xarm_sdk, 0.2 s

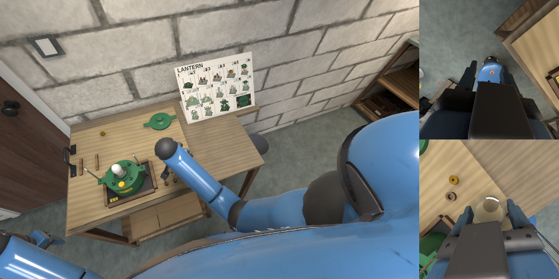R 506 -51 96, 32 -19 -93, -52 -86 0, 78. L 327 462 82, 6 6 -100, 60 -80 -1, 54. Base. Camera 96 -26 815, 52 -20 -83, -36 -93 0
right.set_servo_cartesian([505.9, -51.1, 95.9, 179.9, -21.9, -31.1])
right.set_gripper_position(705)
left.set_servo_cartesian([326.9, 462.1, 82.3, -179.2, -4.9, 37.1])
left.set_gripper_position(486)
base.move(0.0, 0.0, 0.0)

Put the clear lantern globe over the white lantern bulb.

right.set_servo_cartesian([505.9, -51.1, 95.8, 179.9, -21.9, -31.2])
right.set_gripper_position(451)
left.set_servo_cartesian([327.0, 462.1, 82.3, -179.2, -4.9, 37.1])
base.move(-0.1, -0.1, 0.0)
